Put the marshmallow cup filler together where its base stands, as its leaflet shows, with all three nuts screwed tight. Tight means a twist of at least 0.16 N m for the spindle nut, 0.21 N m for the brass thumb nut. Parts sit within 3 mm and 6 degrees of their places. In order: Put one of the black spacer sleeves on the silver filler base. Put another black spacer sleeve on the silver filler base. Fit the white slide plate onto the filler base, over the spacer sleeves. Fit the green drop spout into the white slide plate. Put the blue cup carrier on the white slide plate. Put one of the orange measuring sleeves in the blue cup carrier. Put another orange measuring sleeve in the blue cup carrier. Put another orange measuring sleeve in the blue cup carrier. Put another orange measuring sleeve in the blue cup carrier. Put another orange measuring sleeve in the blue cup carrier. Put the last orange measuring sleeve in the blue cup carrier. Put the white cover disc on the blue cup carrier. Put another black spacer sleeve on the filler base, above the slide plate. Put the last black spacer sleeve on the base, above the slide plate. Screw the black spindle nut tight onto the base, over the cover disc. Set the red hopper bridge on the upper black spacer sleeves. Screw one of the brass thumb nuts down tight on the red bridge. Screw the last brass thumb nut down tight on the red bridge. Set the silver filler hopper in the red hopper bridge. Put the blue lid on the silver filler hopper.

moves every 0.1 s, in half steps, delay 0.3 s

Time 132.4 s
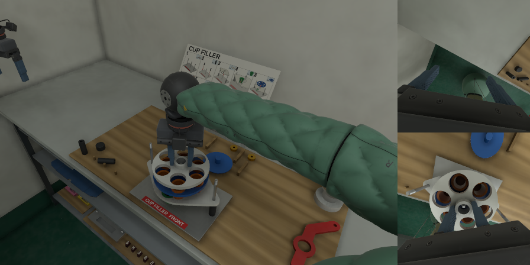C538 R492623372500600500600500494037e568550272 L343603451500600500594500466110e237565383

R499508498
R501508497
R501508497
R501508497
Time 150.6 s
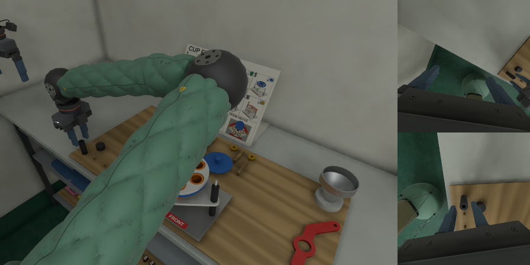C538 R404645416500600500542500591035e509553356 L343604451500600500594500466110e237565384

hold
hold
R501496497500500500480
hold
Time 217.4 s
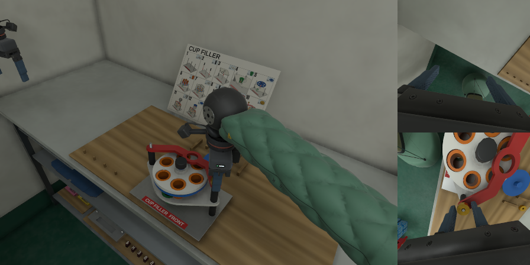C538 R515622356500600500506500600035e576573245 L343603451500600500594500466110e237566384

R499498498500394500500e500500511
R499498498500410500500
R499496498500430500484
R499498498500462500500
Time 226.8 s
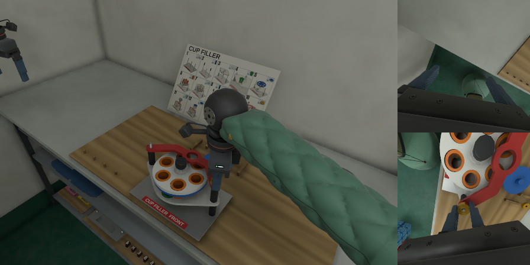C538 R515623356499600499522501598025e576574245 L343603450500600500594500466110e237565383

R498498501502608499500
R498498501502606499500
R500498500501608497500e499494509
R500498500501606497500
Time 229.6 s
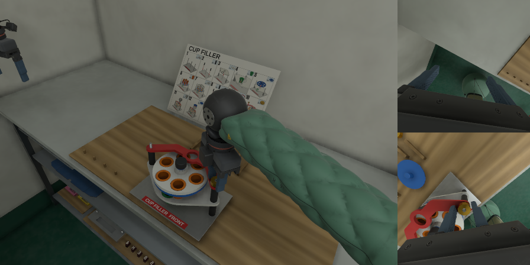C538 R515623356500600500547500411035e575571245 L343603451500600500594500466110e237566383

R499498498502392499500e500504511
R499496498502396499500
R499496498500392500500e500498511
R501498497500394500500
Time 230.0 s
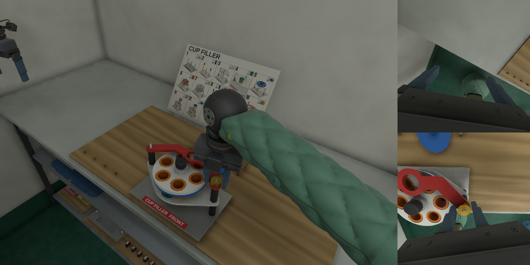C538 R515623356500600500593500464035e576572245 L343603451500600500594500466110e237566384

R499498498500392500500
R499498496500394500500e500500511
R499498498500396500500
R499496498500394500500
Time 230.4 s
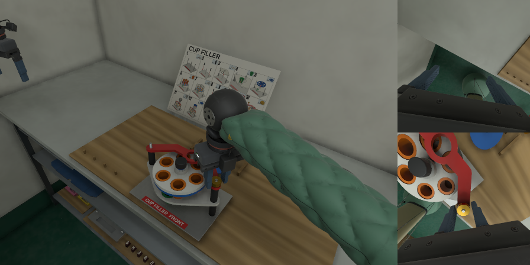C538 R515623356500600500586500551035e576573245 L343604451500600500594500466110e237566383

R499498498500394500500e500498511
R499496498500394500500
R499496498500394500500
R499498498500394500500
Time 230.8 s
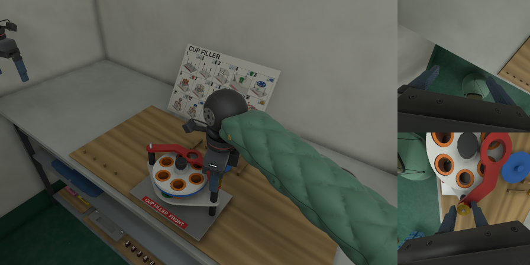C538 R515623356500600500523500597035e576574245 L343603451500600500594500466110e237566383

R499498498500394500500e500500511
R499498498500396500500
R499496498500392500500
R499498498500394500500e500498511
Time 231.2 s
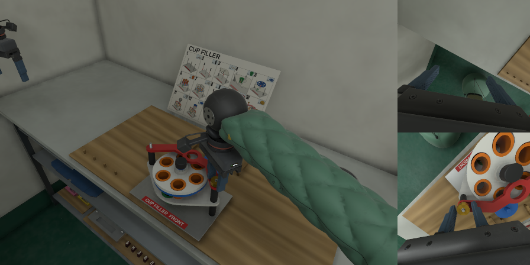C538 R515623356500600500446500584035e576575245 L343604451500600500594500466110e237566383

R499498498500404500500
R499496498500424500484
R499498498500450500500
hold
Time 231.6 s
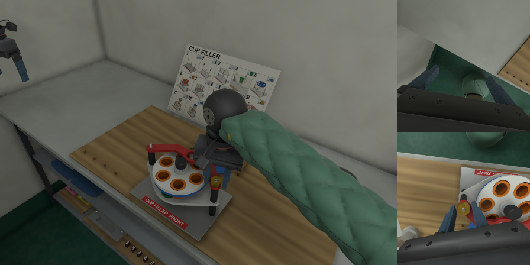C538 R515623356500600500402500520035e576575245 L343603451500600500594500466110e237566384

R499498498500500500500
hold
hold
R499498498500500500490
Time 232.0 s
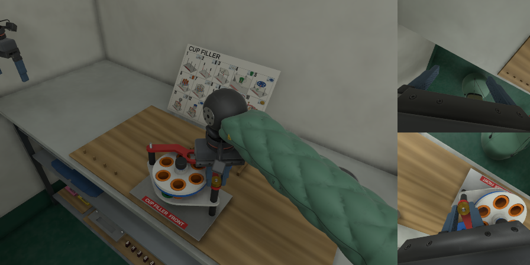C538 R515623356500600500400500491025e576575246 L343603451500600500594500466110e237566383

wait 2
R499498498500526500500
R499498498500554500500
R499498498500580500500e499492509
R499498498500598500500
R499498498500606500500
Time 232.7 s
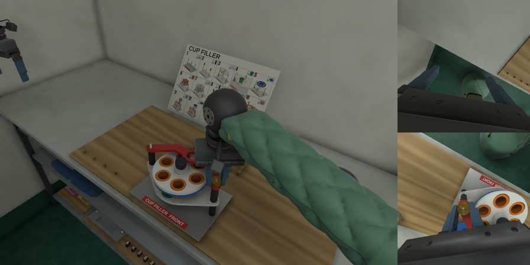C538 R515623356500600500400500499025e576575246 L343603451500600500594500466110e237566384

R499498498500608500500e499496509
R499498498500604500500
R497498499500604500500e499492509
R497498499500606500500
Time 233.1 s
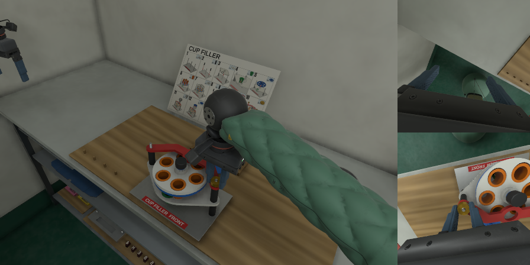C538 R515623356500600500423500564025e576575245 L343603451500600500594500466110e237566384

R497498499500606500500
R497498499500606500500e499492509
R497498499500604500500
R498498501500606500500
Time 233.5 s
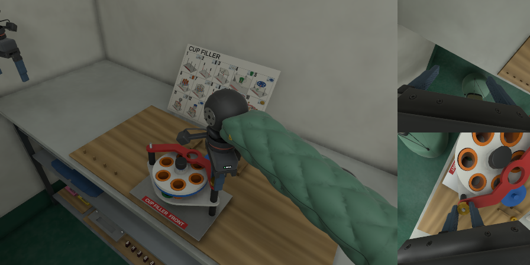C538 R515623356500600500482500598025e576574245 L343603450500600500594500466110e237566384

R498498501500606500500e500496511
R498498501500608500500
R498498501500606500500e498490512
R498498501500606500500
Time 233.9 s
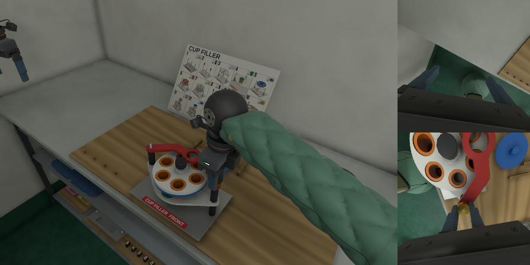C538 R515623355500600500566500575025e576573245 L343603450500600500594500466110e237566384

R499498503500606500500
R499498503500606500500e500492511
R501498502502606499500
R501498502502606499500
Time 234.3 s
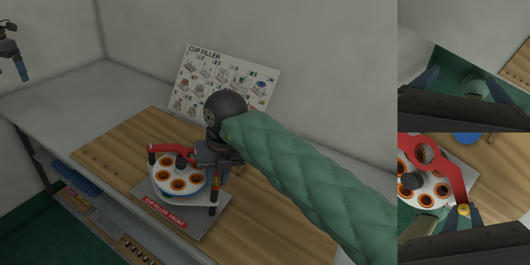C538 R515623355500600500600500504025e576572245 L343604450500600500594500466110e237566384

R501498502502608499500e499494509
R501498502502606499500
R501498502502608499500
R501498502500608500500e498488512
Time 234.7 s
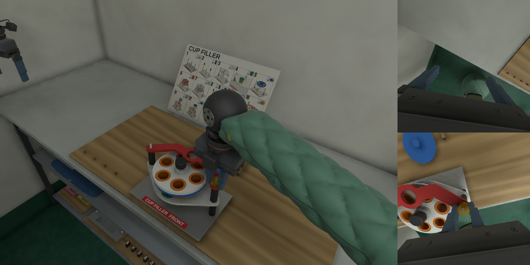C538 R515623355500600500579500439025e576572245 L343603451500600500594500466110e237566384

R502498499500608500500
R502498499499606498500
R502498499499590498500
R502498499500570500510e498492512
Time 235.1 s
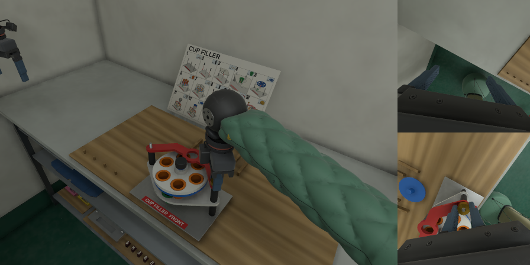C538 R515623356500600500500500400025e575570245 L343603451500600500594500466110e237566384

R502498499500542500500
R502498499502512499500
R499498498500480500500
R499498496500452500500
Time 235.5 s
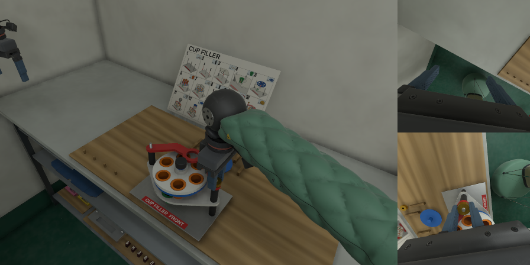C538 R515623356500600500437500422025e575570245 L343604451500600500594500466110e237566384

R499498498500424500500
R499496498500404500500e500498511
R499496498500396500500
R497498499502394499500
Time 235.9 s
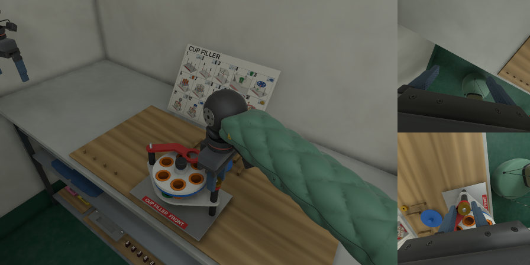C538 R515623356500600500446500416035e575570245 L343603451500600500594500466110e237566384

R499498498502392499500e500504511
R499496498500394500500
R499498498500392500500e500500511
R499500498500394500500
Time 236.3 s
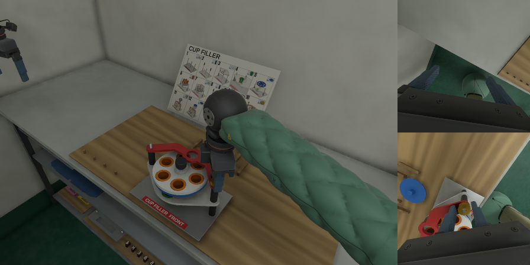C538 R515623356500600500520500402035e575571245 L343603451500600500594500466110e237566383

R499498498500392500500
R499498498500394500500e500500511
R499496496500396500500
R499496496500392500500
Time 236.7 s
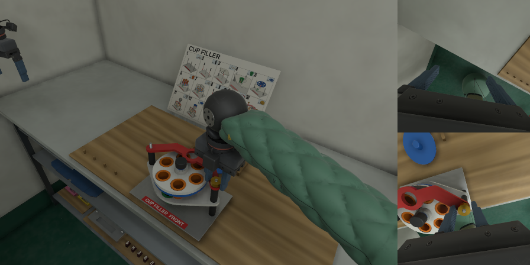C538 R515623356500600500584500446035e576572245 L343604451500600500594500466110e237565383

R499498498500394500500e500498511
R499498498500392500500
R499498498500392500500
R499498498500394500500e501504513
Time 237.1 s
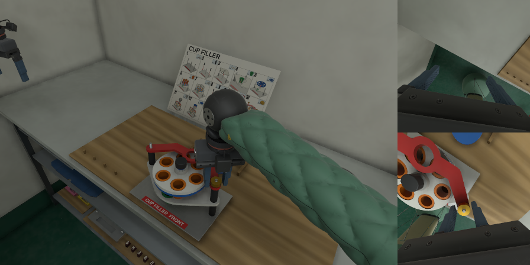C538 R515623356500600500597500523035e576573245 L343603451500600500594500466110e237566383

R499498498500392500500
R499496498500394500500e501498508
R499498498500394500500
R499496498500394500500
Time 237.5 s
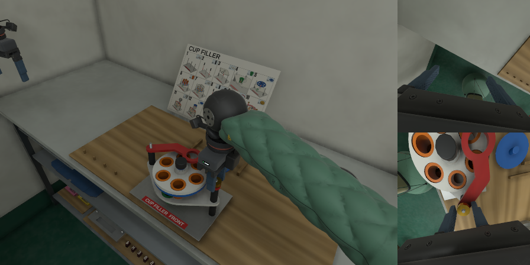C538 R515623356500600500550501587035e576573245 L343603451500600500594500466110e237566383

R499498498500392500500e500500511
R499498498500392500500
R499496498500392500500
R499498498500396500500e500502511
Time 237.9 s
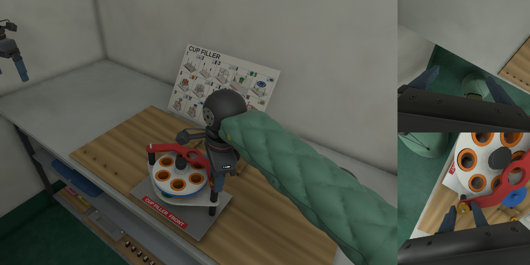C538 R515623356500600500472500596035e576574246 L343603451500600500594500466110e237566383

R501498497500392500500
R499498498500406500500
R499498498500424500484e500500511
R499498498500454500500
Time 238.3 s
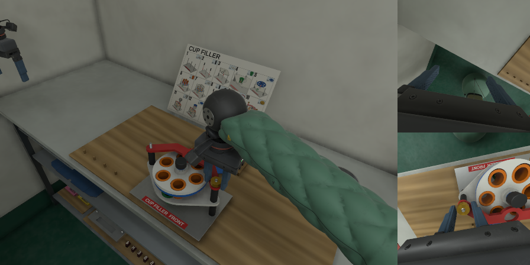C538 R515623356500600500416500554035e576575245 L343604451500600500594500466110e237566383

hold
hold
hold
hold
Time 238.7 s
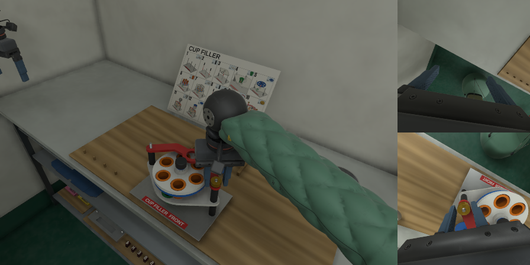C538 R515623356500600500400500491029e576575245 L343603451500600500594500466110e237565384

R499498498500546500500
R499498498500592500490e499492509
R499498498500606500500
R499498498500604500500
R499498496500604500500
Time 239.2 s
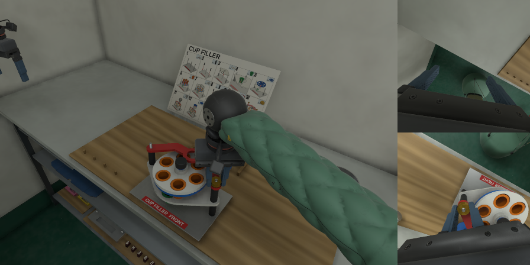C538 R515623356500600500400500504025e576575245 L343603451500600500594500466110e237566383

R499498498500606500500e499492509
R497498499500608500500
R497498499500606500500
R497498499500608500500e500496511
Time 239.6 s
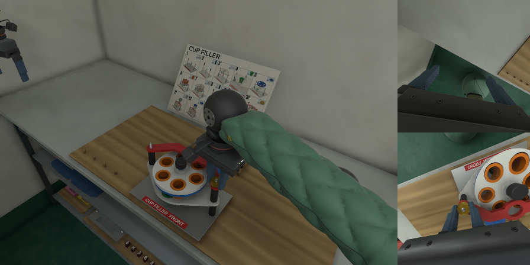C538 R515623356500600500433500574025e576575245 L343603451500600500594500466110e237566384

R497498499500606500500
R497498499500606500500e499492509
R497498499500608500500
R498498501500608500500
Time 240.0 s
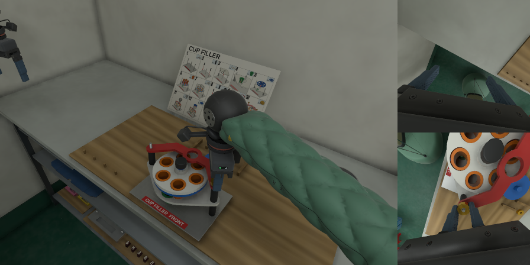C538 R515623356500600500508500600025e576574245 L343603451500600500594500466110e237565384

R498498501500606500500e500494511
R498498501500608500500
R498498501500606500500e499492509
R499498503502606499500
